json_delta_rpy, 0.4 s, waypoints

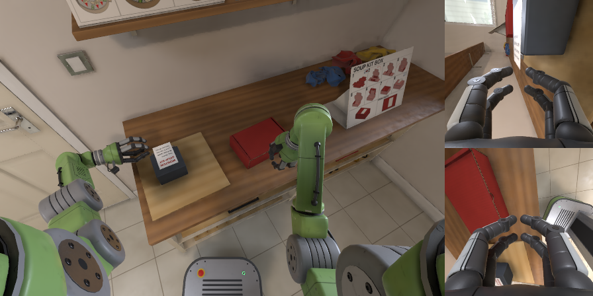R 463 -196 171, 20 5 -98, -95 -24 -21, 5, tips 18 -10 147, 18 10 147, -18 10 146, -18 -10 146. L 566 328 95, 44 -87 -22, -10 19 -98, 20, tips 18 18 147, 18 -18 147, -18 -18 147, -18 18 147. Base. Head 0 55. Camera 106 3 754, 57 0 -82, 0 -100 0

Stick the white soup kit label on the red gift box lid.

{"right": {"position": {"x": -0.7, "y": -1.5, "z": -0.1}, "thumb": {"thumb_x": 0.0, "thumb_y": 0.1, "thumb_z": 0.0}, "index": {"index_x": 0.0, "index_y": 0.2, "index_z": -0.3}, "middle": {"middle_x": 0.0, "middle_y": -0.3, "middle_z": -0.1}, "ring": {"ring_x": 0.0, "ring_y": 0.1, "ring_z": 0.0}}, "left": {"position": {"x": 18.0, "y": -42.3, "z": -6.4}, "rotation": {"roll": -0.3, "pitch": -0.2, "yaw": 0.5}, "thumb": {"thumb_x": 0.0, "thumb_y": -0.4, "thumb_z": 0.5}, "index": {"index_x": 0.0, "index_y": -0.3, "index_z": 0.1}, "middle": {"middle_x": 0.0, "middle_y": -0.3, "middle_z": 0.1}, "ring": {"ring_x": 0.0, "ring_y": 0.3, "ring_z": 0.1}}, "base": {"forward": 0.0, "left": -0.2, "turn_left": 0.0}}
